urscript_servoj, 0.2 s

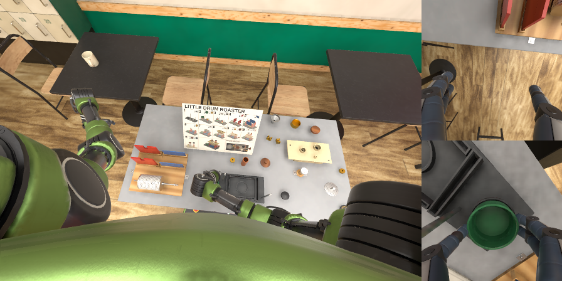R joints -64 -6 80 -38 -86 -68, 270 20 43, 0 1 -100, -76 65 1, 76, tips 0 -46 145, 12 47 147, -12 47 147. L joints 41 33 50 -27 -113 -45, 442 593 179, 0 0 -100, -100 0 0, 126, tips 0 75 145, 12 -74 147, -12 -74 147. Torso joints 845. Base. Camera 93 8 1019, 40 4 -91, 10 -100 0
servoj([-1.1239, -0.1088, 1.3876, -0.6650, -1.4997, -1.1812]) # right
rq_move(101) # right
set_thumb([0.000, -0.046, 0.145]) # right
set_index([0.012, 0.047, 0.147]) # right
set_middle([-0.012, 0.047, 0.147]) # right
servoj([0.7108, 0.5700, 0.8778, -0.4722, -1.9712, -0.7793]) # left
rq_move(0) # left
set_thumb([0.000, 0.075, 0.145]) # left
set_index([0.012, -0.074, 0.147]) # left
set_middle([-0.012, -0.074, 0.147]) # left
set_torso([0.845])
set_base([0.000, 0.000, 0.0000])

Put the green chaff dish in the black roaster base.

servoj([-1.1235, -0.1045, 1.3692, -0.6658, -1.4881, -1.1724]) # right
rq_move(131) # right
set_thumb([0.000, -0.029, 0.144]) # right
set_index([0.012, 0.032, 0.146]) # right
set_middle([-0.012, 0.032, 0.146]) # right
set_base([0.000, 0.000, -0.0001])
